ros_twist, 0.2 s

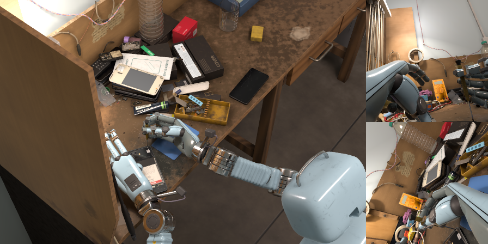R 779 -6 855, 63 76 16, 76 -57 -32, 4, tips 18 76 127, 24 94 125, 7 100 128, -11 108 123, -28 111 106. L 790 80 822, 59 -54 -59, -73 -6 -68, 108, tips 15 -30 126, 25 -155 128, 6 -155 127, -9 -63 72, -21 -61 62. Camera 79 683 2145, 39 -47 -79, -77 -64 0

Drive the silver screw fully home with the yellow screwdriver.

right_twist: {linear: {x: -0.005, y: 0.001, z: 0.000}, angular: {x: 0.01, y: 0.02, z: -0.80}}
right_gripper: {position: 0.000}
right_thumb: {thumb_x: 0.000, thumb_y: 0.000, thumb_z: 0.000}
right_index: {index_x: 0.000, index_y: 0.000, index_z: 0.000}
right_middle: {middle_x: 0.000, middle_y: 0.000, middle_z: 0.000}
right_ring: {ring_x: 0.000, ring_y: 0.000, ring_z: 0.000}
right_little: {little_x: 0.000, little_y: 0.000, little_z: 0.000}
left_twist: {linear: {x: 0.000, y: -0.001, z: 0.000}, angular: {x: 0.00, y: 0.00, z: 0.00}}
left_gripper: {position: 0.108}
left_thumb: {thumb_x: 0.000, thumb_y: 0.000, thumb_z: 0.000}
left_index: {index_x: 0.000, index_y: 0.000, index_z: 0.000}
left_middle: {middle_x: 0.000, middle_y: 0.000, middle_z: 0.000}
left_ring: {ring_x: 0.000, ring_y: 0.000, ring_z: 0.000}
left_little: {little_x: 0.000, little_y: 0.000, little_z: 0.000}
